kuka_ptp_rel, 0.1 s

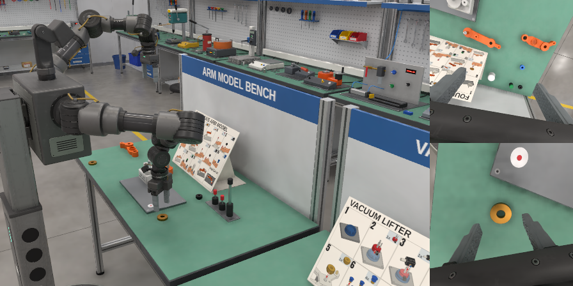R joints 88 43 -121 131 -65 -22 -127, 353 -284 65, 0 0 -100, 86 50 0, 66. L joints 134 15 -135 71 -78 49 134, 597 267 449, 0 0 -100, 0 100 0, 110. Torso joints 790. Base. Camera -312 -1655 907, 52 77 -36, 83 -56 0

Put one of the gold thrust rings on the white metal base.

R: PTP_REL {A1 -1.21, A2 -0.15, A3 -0.56, A4 -1.17, A5 1.16, A6 -1.00, A7 -1.24}
L: PTP_REL {A1 0.06, A2 0.03, A3 0.03, A4 0.07, A5 -0.03, A6 -0.01, A7 0.02}
